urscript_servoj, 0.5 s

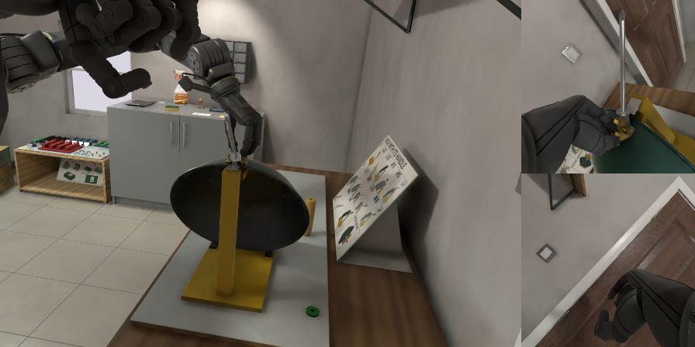R joints 84 63 -56 113 42 -65 50, 602 -278 510, 64 0 -77, 77 0 64, 11, tips 14 23 91, 14 56 92, 5 36 62, -8 34 55, -17 33 50. L joints 121 54 -121 104 89 -46 28, 566 215 315, 0 0 -100, -92 40 0, 4, tips 13 -29 105, 18 -47 106, 4 -44 104, -11 -40 102, -23 -42 92. Torso joints 784. Base. Camera 701 -532 538, -11 94 -33, 99 15 8
servoj([1.4715, 1.1013, -0.9709, 1.9749, 0.7328, -1.1315, 0.8736]) # right
rq_move(221) # right
set_thumb([0.014, 0.023, 0.091]) # right
set_index([0.014, 0.056, 0.092]) # right
set_middle([0.005, 0.036, 0.062]) # right
set_ring([-0.008, 0.034, 0.055]) # right
set_little([-0.017, 0.033, 0.050]) # right
servoj([2.1044, 0.9423, -2.1188, 1.8121, 1.5489, -0.8043, 0.4920]) # left
rq_move(242) # left
set_thumb([0.013, -0.029, 0.105]) # left
set_index([0.018, -0.047, 0.106]) # left
set_middle([0.004, -0.044, 0.104]) # left
set_ring([-0.011, -0.040, 0.102]) # left
set_little([-0.023, -0.042, 0.092]) # left
set_torso([0.784])
set_base([0.000, 0.000, 0.0000])

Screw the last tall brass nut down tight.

servoj([1.4712, 1.1023, -0.9706, 1.9758, 0.7330, -1.1313, 0.8740]) # right
set_index([0.015, 0.055, 0.092]) # right
set_little([-0.018, 0.033, 0.050]) # right
servoj([2.1360, 0.9318, -2.1295, 1.8358, 1.4783, -0.8527, 0.6616]) # left
rq_move(214) # left
set_thumb([0.013, -0.025, 0.105]) # left
set_index([0.018, -0.053, 0.106]) # left
set_middle([0.004, -0.048, 0.104]) # left
set_ring([-0.011, -0.044, 0.102]) # left
set_little([-0.023, -0.046, 0.092]) # left
set_base([0.000, 0.000, 0.0002])
